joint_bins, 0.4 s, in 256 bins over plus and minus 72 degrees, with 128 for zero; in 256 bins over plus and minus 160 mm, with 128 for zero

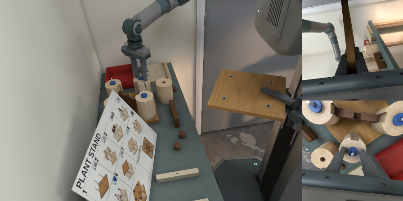R joints 57 47 -76 100 66 -83 -1, 571 -293 149, 0 0 -100, 80 -60 0, 46. L joints 8 41 -125 122 -108 -61 7, 79 -5 214, 55 -84 0, 0 0 -100, 15. Torso joints 911. Base. Camera 434 669 768, 8 -77 -63, -99 -1 -12

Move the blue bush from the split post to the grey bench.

128 128 128 128 129 127 128 0 128 128 128 128 128 128 128 0 128 128 128 128
